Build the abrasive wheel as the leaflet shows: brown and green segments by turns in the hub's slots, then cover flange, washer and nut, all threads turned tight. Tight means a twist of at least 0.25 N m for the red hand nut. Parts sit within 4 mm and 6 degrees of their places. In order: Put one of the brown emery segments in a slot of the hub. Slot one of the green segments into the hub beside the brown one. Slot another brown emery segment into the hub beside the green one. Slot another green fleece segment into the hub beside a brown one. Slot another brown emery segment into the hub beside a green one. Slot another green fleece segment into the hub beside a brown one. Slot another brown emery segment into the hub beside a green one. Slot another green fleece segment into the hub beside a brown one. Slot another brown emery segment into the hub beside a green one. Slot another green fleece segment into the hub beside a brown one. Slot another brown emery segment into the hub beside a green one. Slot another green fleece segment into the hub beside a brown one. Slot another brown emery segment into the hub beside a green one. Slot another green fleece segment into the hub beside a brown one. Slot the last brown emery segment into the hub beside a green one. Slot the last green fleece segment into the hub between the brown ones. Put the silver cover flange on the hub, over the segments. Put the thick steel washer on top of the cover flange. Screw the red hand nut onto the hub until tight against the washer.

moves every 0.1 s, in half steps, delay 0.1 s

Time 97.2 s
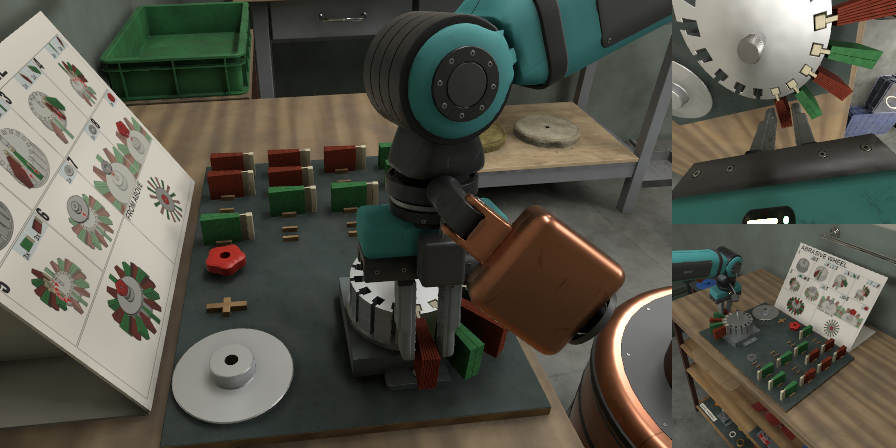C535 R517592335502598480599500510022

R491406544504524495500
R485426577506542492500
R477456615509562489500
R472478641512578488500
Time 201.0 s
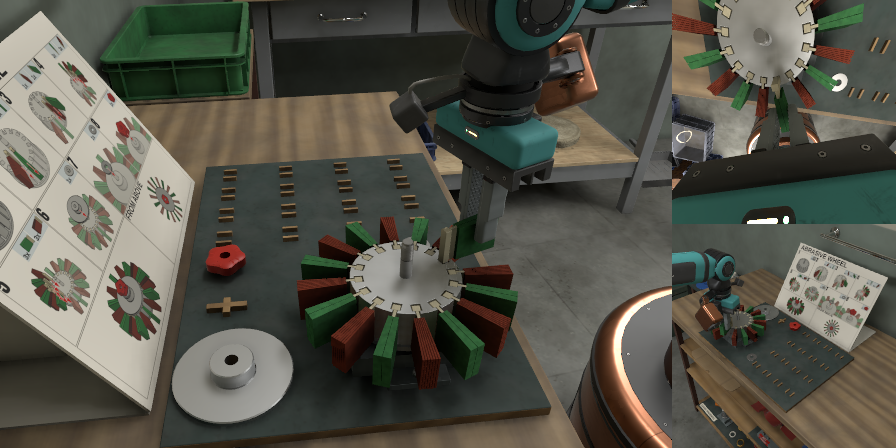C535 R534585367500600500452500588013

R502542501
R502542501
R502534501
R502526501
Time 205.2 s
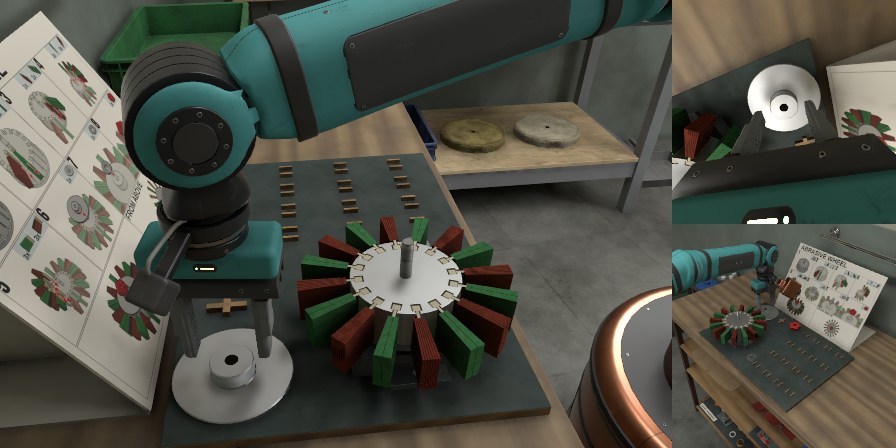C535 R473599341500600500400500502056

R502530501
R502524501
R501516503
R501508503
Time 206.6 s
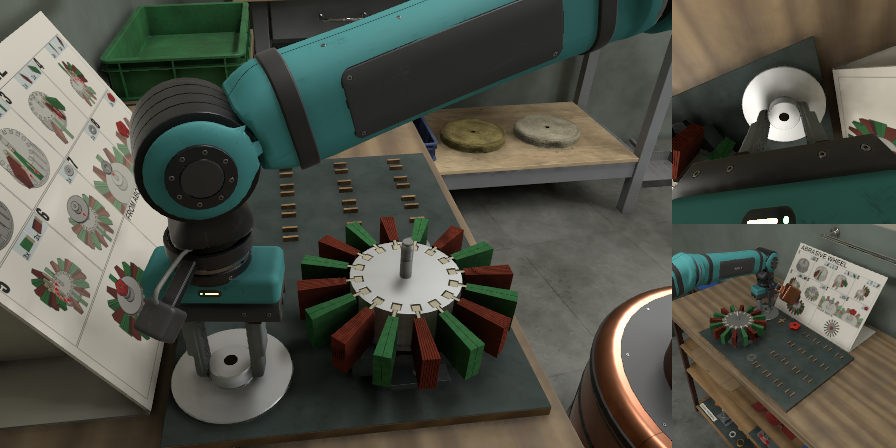C535 R473605341500600500400500502041

R501438503
R501408503
R505386504500498500500
R513376506500494500500
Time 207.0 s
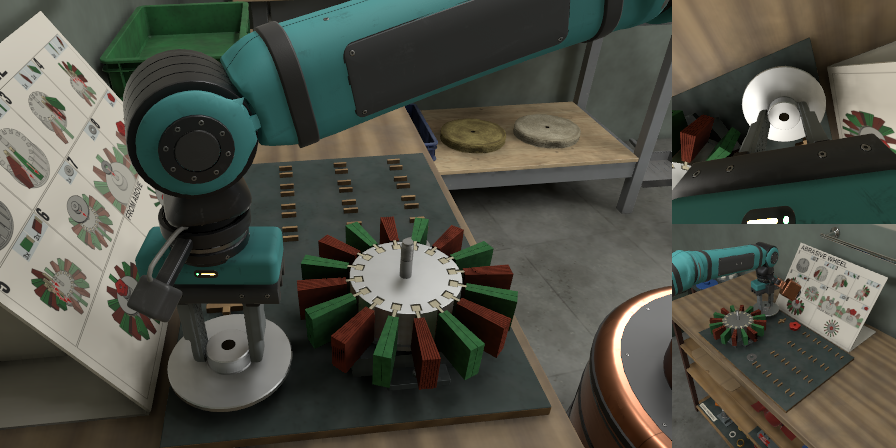C535 R473596341500600500400500502041

R532380512500486500500
R558394522497474501500
R586420534497462501500
R608452542500450500500
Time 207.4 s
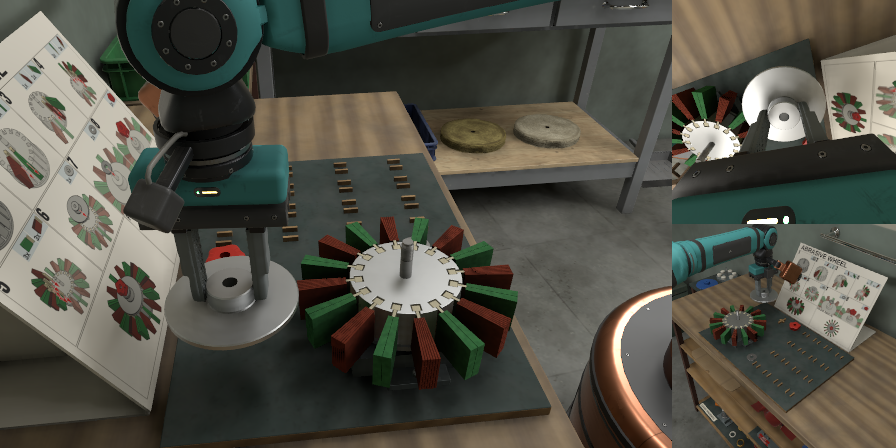C535 R477580342500600500400500496041

R621476548500444500500
R627490548500440500500
R627496548500440500500
R621498548500444500500
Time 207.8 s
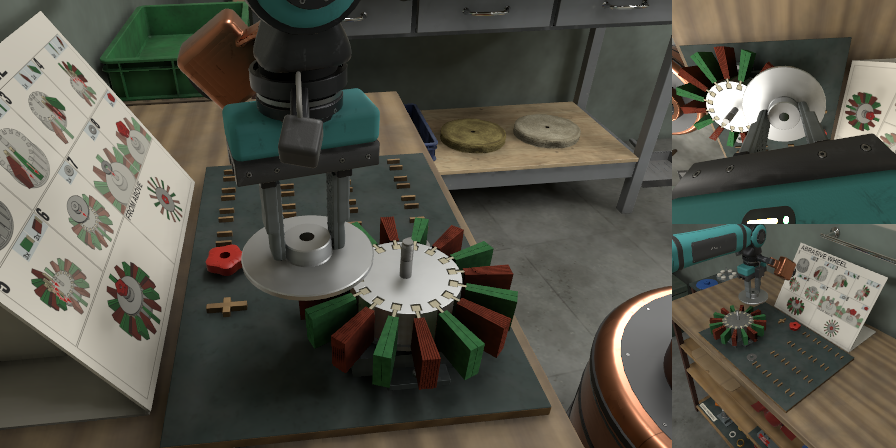C535 R495574349500600500406500467041

R605500540500452500500
R578498531500464500500
R550498520500476500500
R527498512
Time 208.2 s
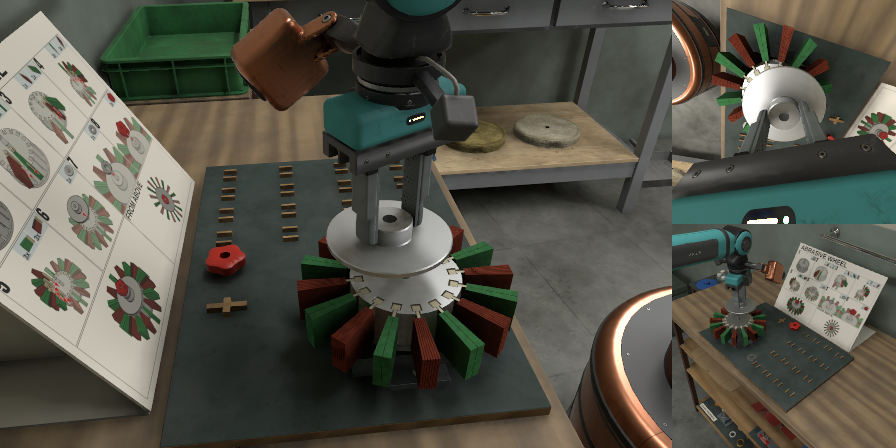C535 R512575355500600500419500442041

hold
hold
hold
hold
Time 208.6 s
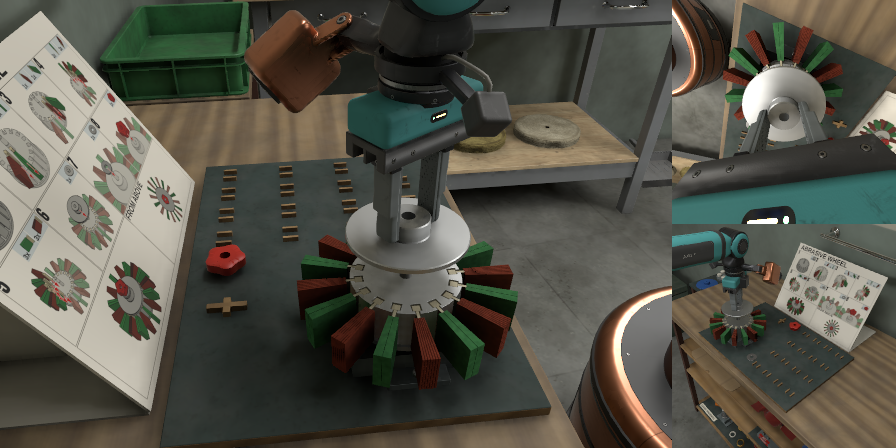C535 R515575356500600500422500437041

hold
R504500502
R504504502
R504510502
R504514502
R502522501
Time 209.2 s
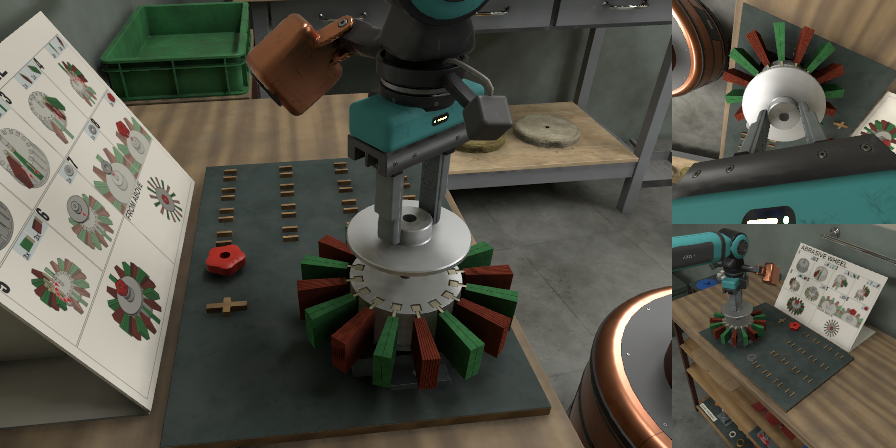C535 R515576356500600500422500437041

R502530501
R502538501
R502542501
R502538501
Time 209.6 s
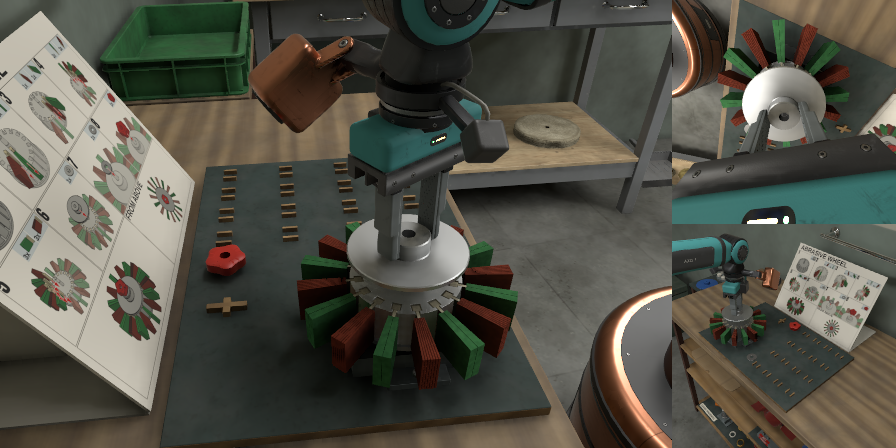C535 R515582356500600500422500437041

R502528501
R503516503
hold
hold
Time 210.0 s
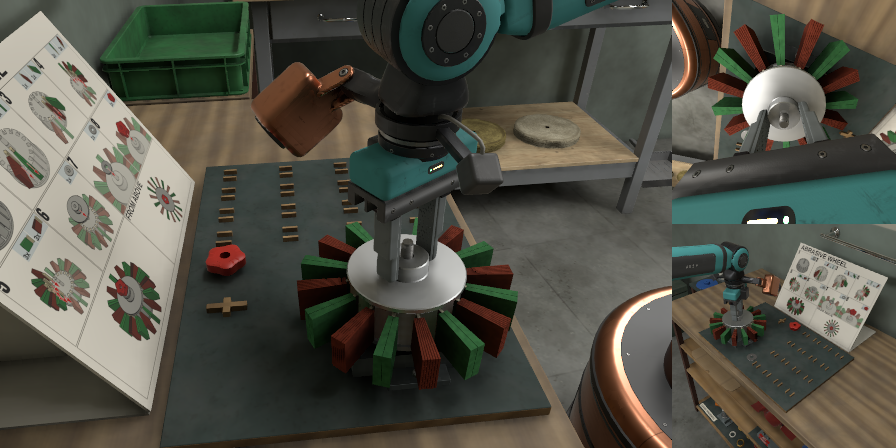C535 R515587356500600500422500437041

R502496501
hold
hold
R502498501500500500511
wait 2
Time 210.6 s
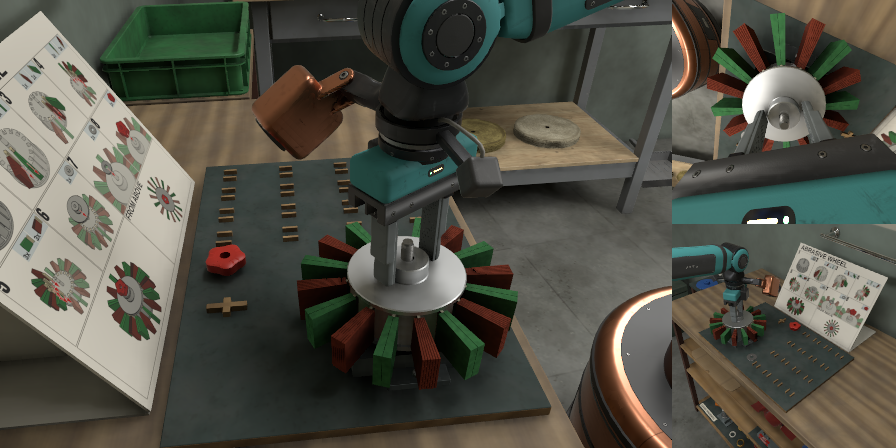C535 R515587356500600500422500437052

hold
R501486503
R501468503
R501448503
R503436503
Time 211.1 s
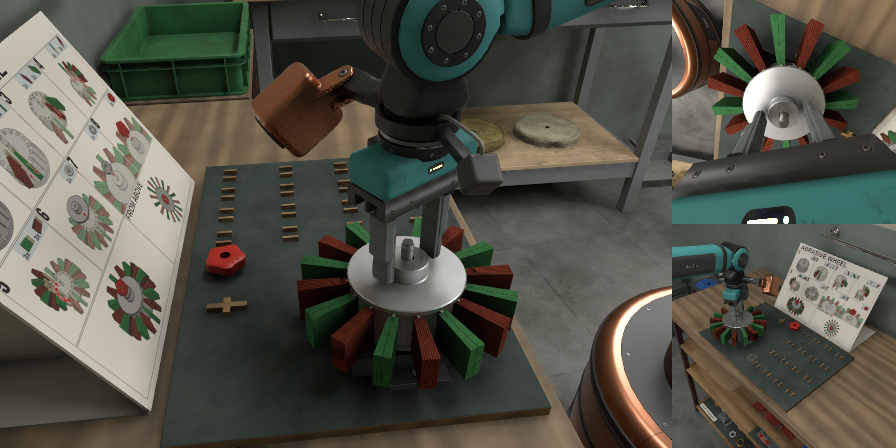C535 R515586356500600500422500437052

R506442511500506500500
R509460528500516500500
R514480557500532500500
R519490590500550500500
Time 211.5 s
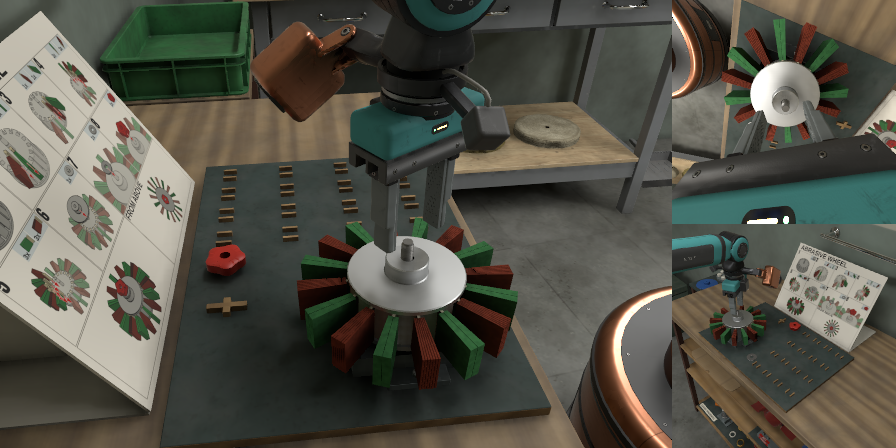C535 R516577359500600500419500441052

R525502616500564500500
R530518634500574500500
R531540632500572500500
R528568620500566500500
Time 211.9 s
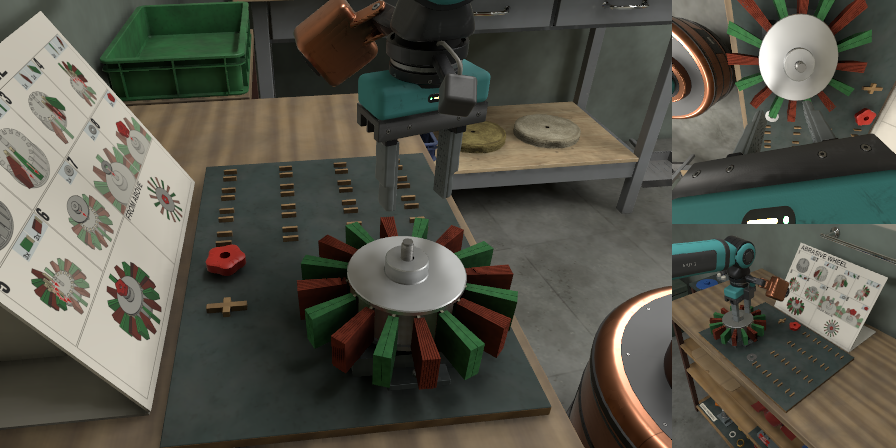C535 R520578376500600499404500472052

R522590593502552501500
R516602562503534499500
R509596533503518499500
R506578516
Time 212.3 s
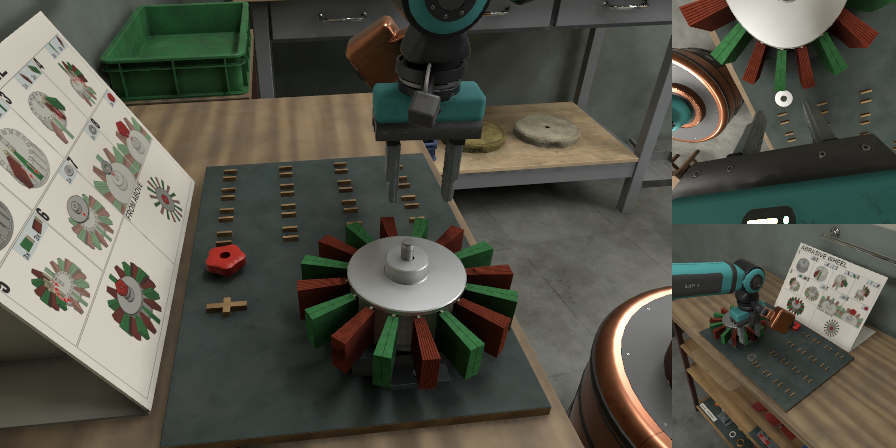C535 R523590390500600499400500498052

R504552506
hold
R502510501
hold
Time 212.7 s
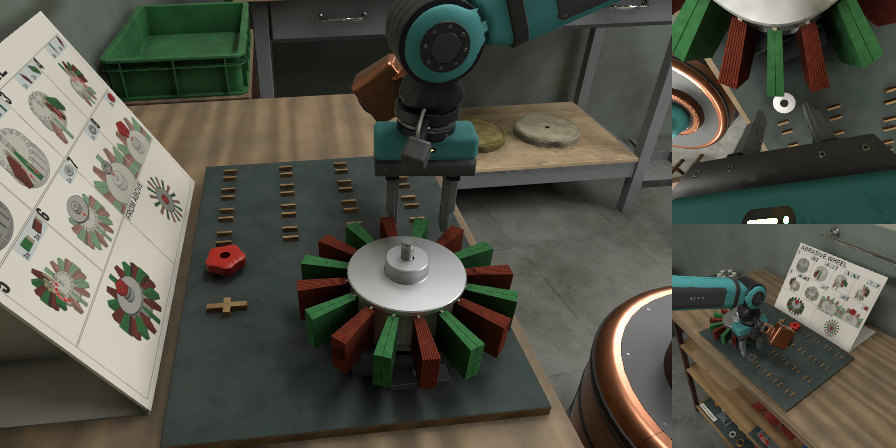C535 R523600392500600500400500502052

hold
hold
hold
R503508499
R503520499
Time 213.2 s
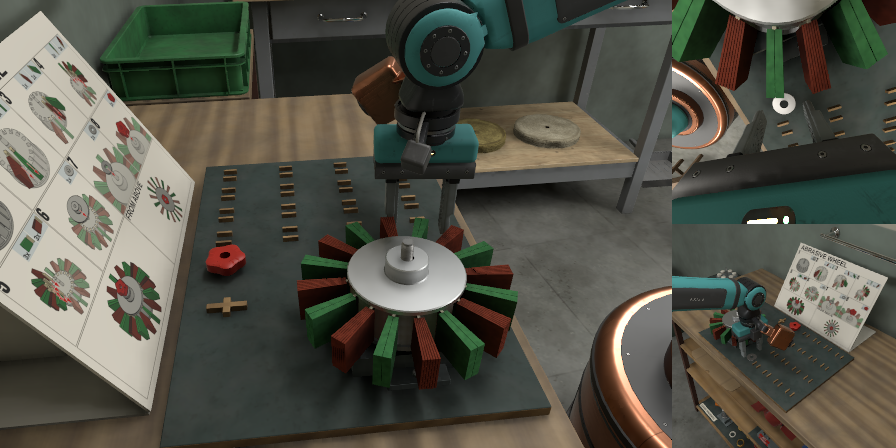C535 R523601392500600500400500502052

R503530499
R502532501
R502526501
R500516500
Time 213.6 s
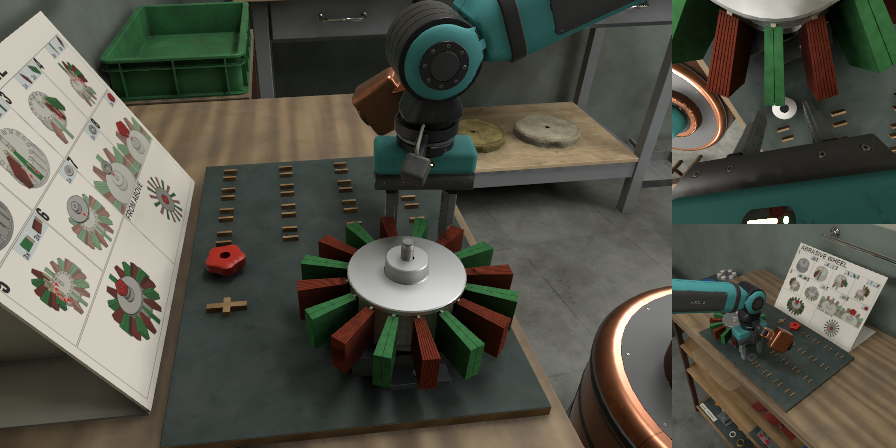C535 R523605392500600500400500502052

hold
R502502501
R502500501
hold
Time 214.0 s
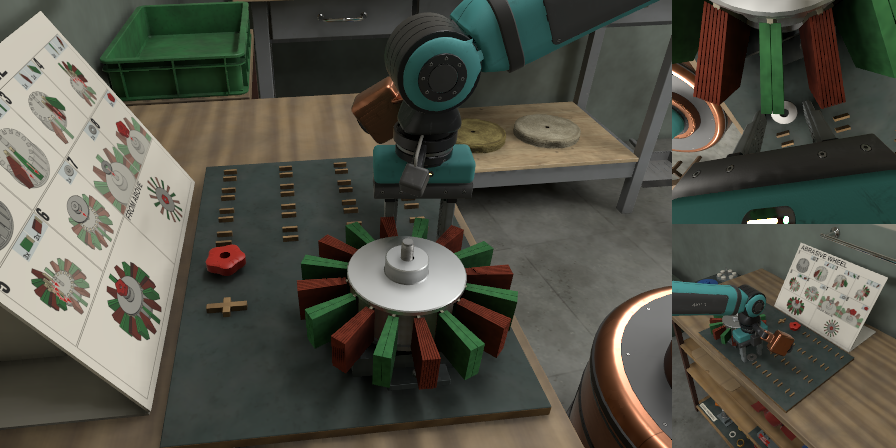C535 R523607392500600500400500502052

hold
R502498501500502500460
R502498501500502500460
R502498501500500500460
R502498501500500500490
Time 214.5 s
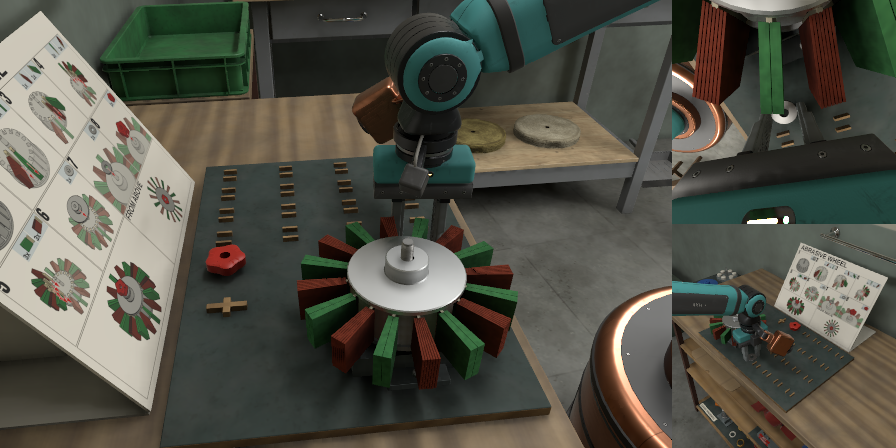C535 R523607392500600500400500502035

R502488501500500500490
R502470501500500500490
R502440501
R503410499
R500388496499496502500
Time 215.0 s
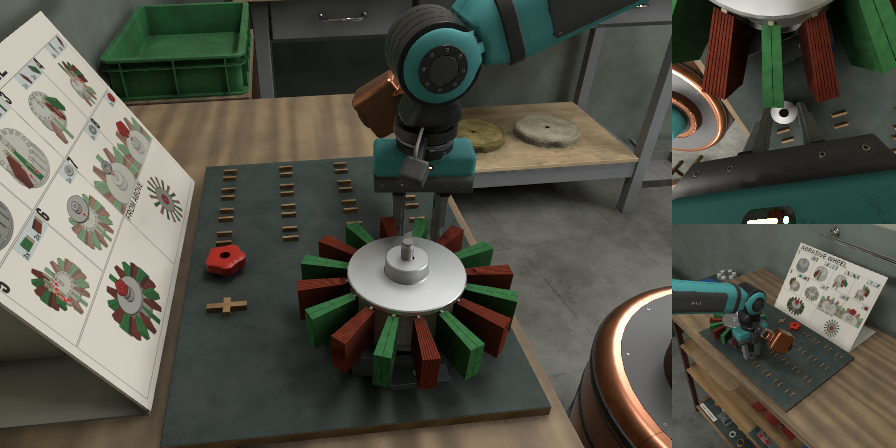C535 R523604392500600500400500502035

R499378487499490502500
R495384467500472500500
R488398440500448500500
R482422409500422500500
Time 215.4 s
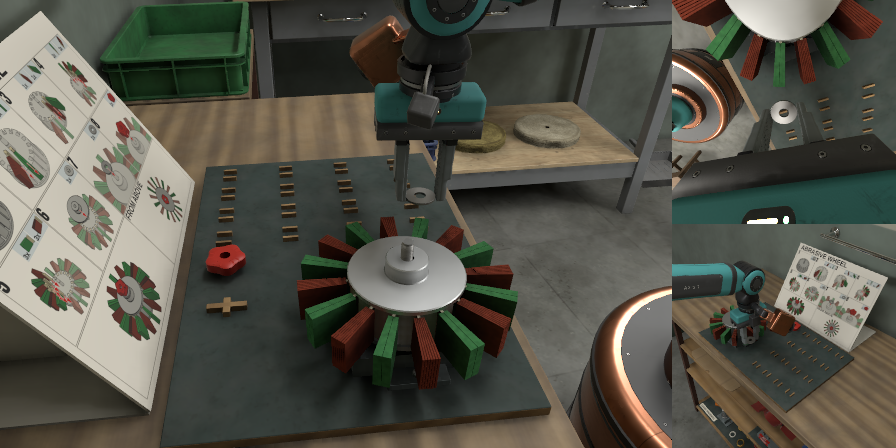C535 R522584389500600500400500494035

R476452382500400500500
R475478370498390499500
R475492370498390499500
R478500387498404499500
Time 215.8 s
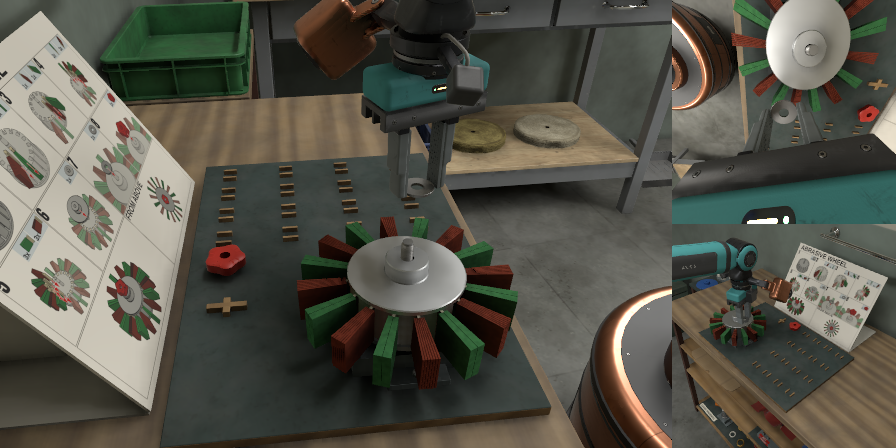C535 R519576373500600501413500450035

R483502416497428501500
R491502446497454501500
R497502472497476501500
hold
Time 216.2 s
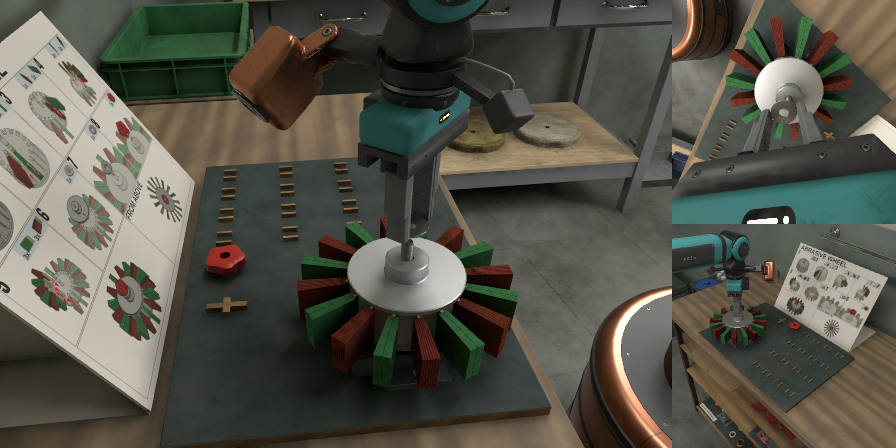C535 R515577358500600500444501417035

R501498498
hold
hold
R501502503
R501506503
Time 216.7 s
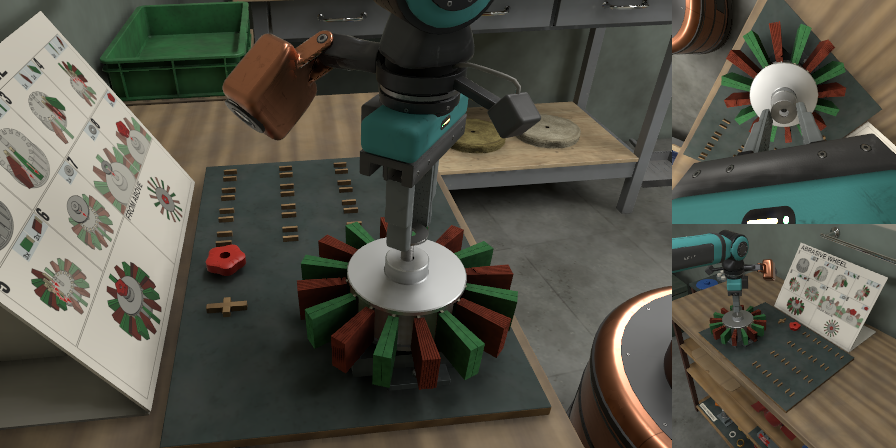C535 R515577356500600500448500415035

R502512501
R502514501
R502520501
R502524501
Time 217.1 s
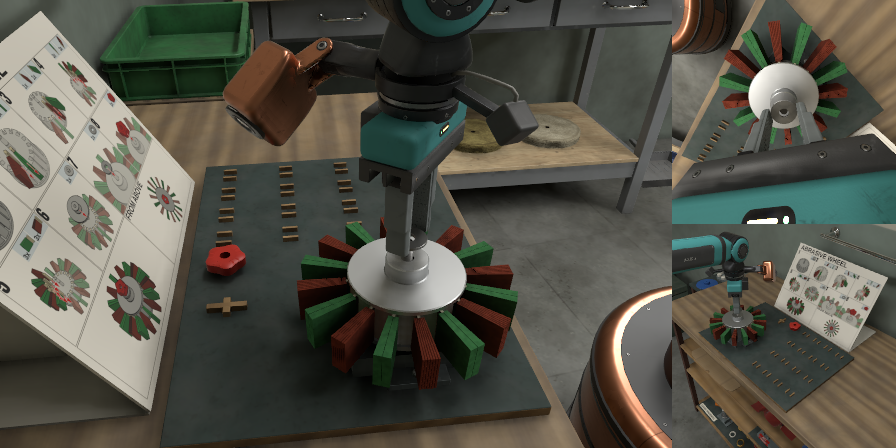C535 R515579356500600500448500415035

R502524501
R502520501
hold
R503504503
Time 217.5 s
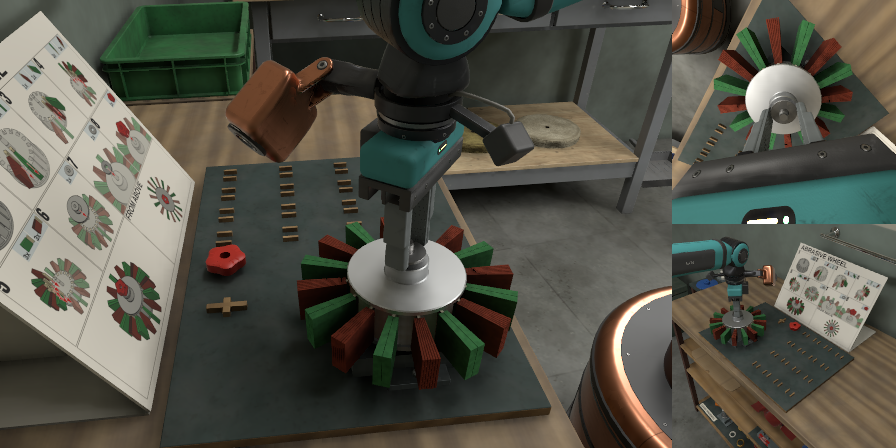C535 R515583356500600500448500415035

hold
hold
hold
R502498501500500500523
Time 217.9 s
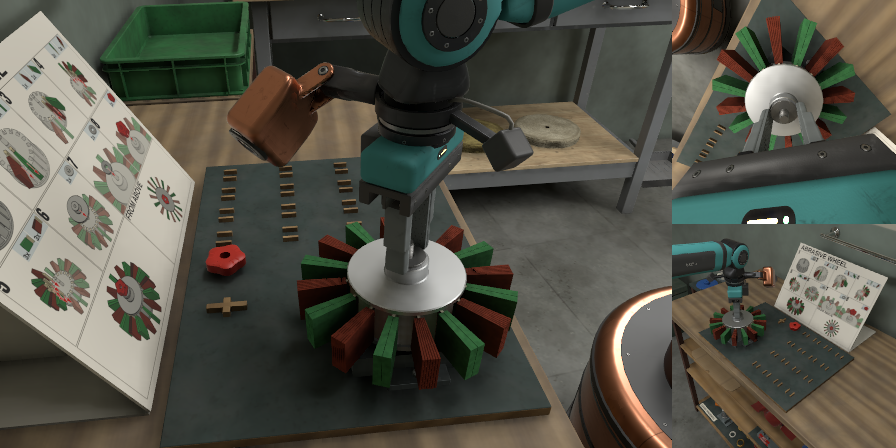C535 R515584356500600500448500415035

hold
hold
hold
R502494501
R501486503
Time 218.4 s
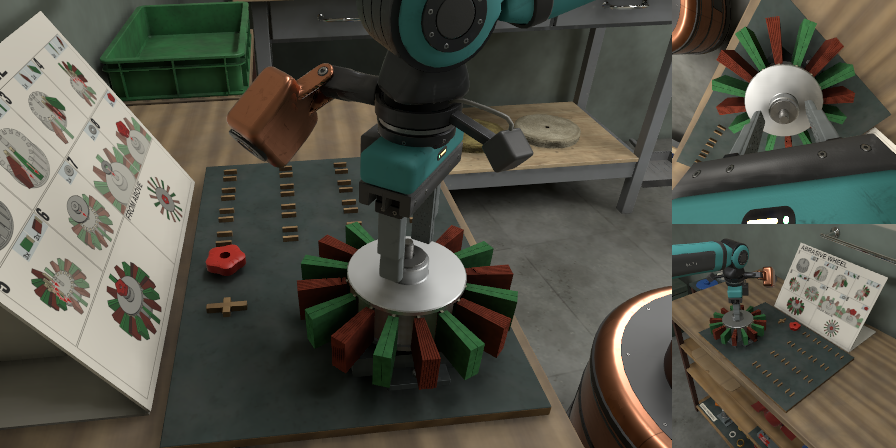C535 R515584356500600500448500415058

R501474503
R501462503
R499456502500496500500
R490466509500484500500
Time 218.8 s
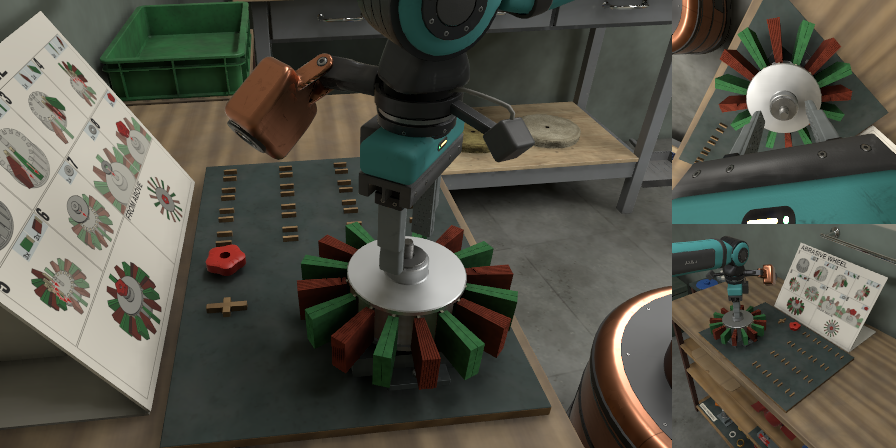C535 R515581356500600500448500415058

R476478515500468500500
R454490525500442500500
R432496533500420500500
R418498542500400500500
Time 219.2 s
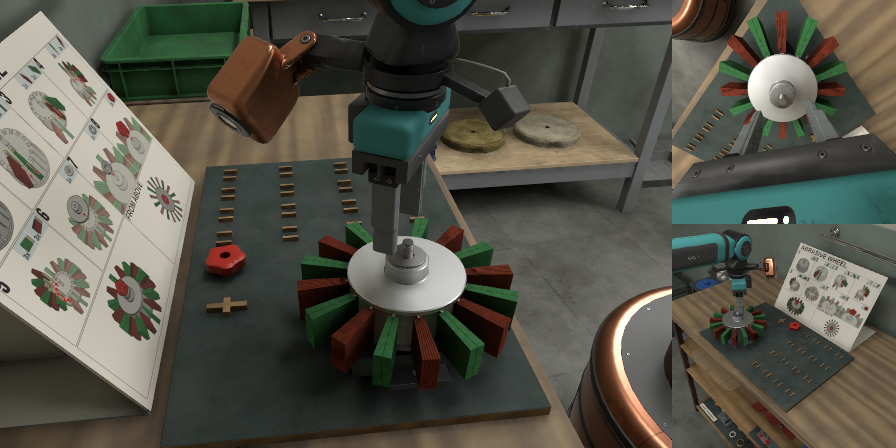C535 R512577358500600500461500408058

R411500548500390500500
R407508551499386502500
R405520550499384502500
R405534550499384502500
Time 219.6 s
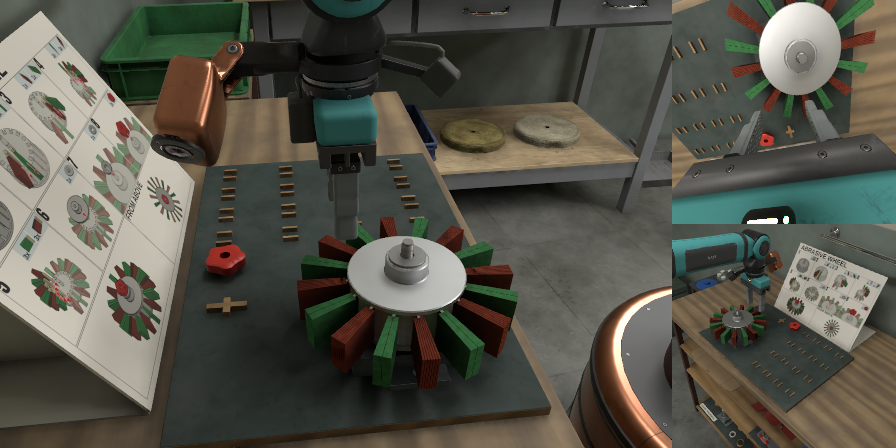C535 R496578366500600500526500403058

R404550549500384500500
R405560550500384500500
R406564548500386500500
R411562548500390500500
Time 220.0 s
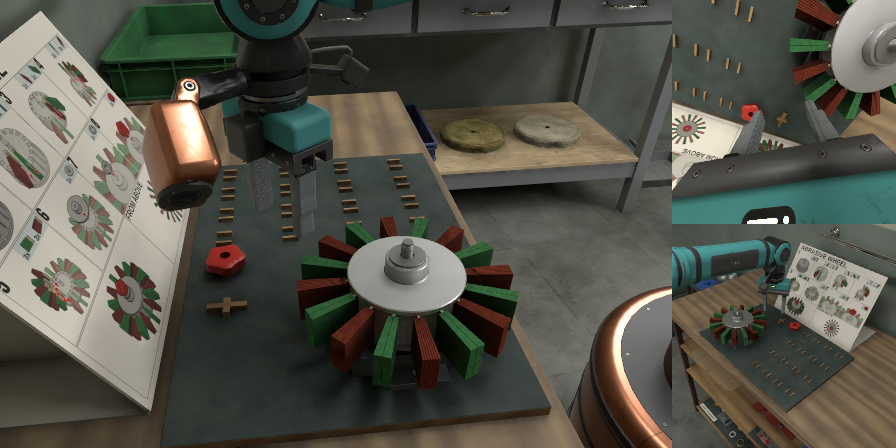C535 R480586374500600500579500438058

R417554544500398500500
R434542534500420500500
R454528525500442500500
R474514515
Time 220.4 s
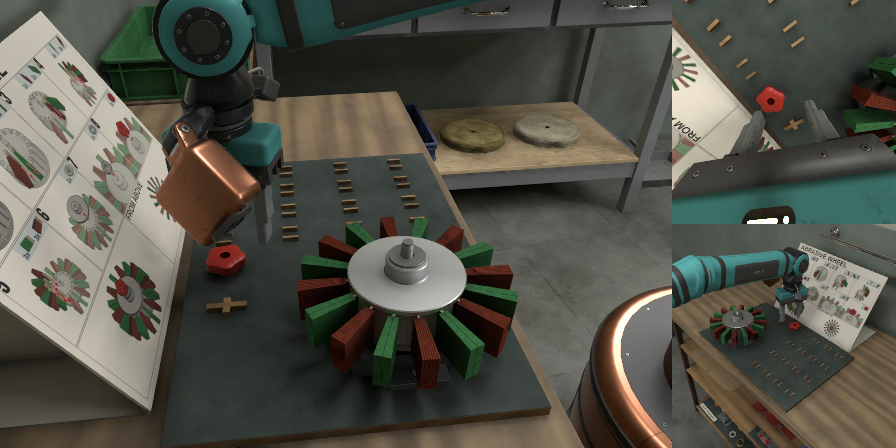C535 R469594380501600500599499483058

R489506506500484500500
hold
hold
hold
